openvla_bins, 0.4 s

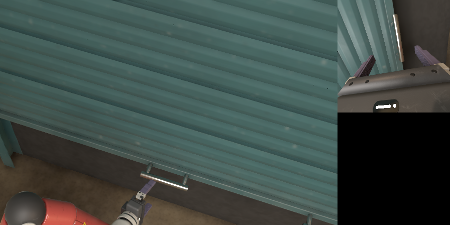R -66 285 1566, 48 -49 73, -12 78 61, 110. Camera 1965, 6 -58 -81

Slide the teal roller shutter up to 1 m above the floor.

141 131 144 142 123 125 255
